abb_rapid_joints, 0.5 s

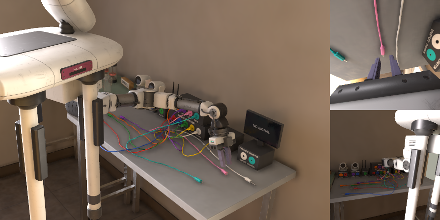R joints 8 80 84 92 -86 -75 14, 537 -521 900, -14 -35 -93, 92 -38 0, 26. Torso joints 647. Base. Camera -817 -965 1729, 80 45 -40, 51 -86 6
MoveAbsJ [7.8,80.3,83.5,91.8,-85.8,-75.1,14.4], vmax, fine, tool0;
g_MoveTo 25.6;
Set_torso [647.4];
Set_base [0.0,0.0,0.0];

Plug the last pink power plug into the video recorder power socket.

MoveAbsJ [8.3,80.0,83.5,91.1,-86.0,-75.2,16.2], vmax, fine, tool0;
Set_base [0.2,-0.1,0.0];
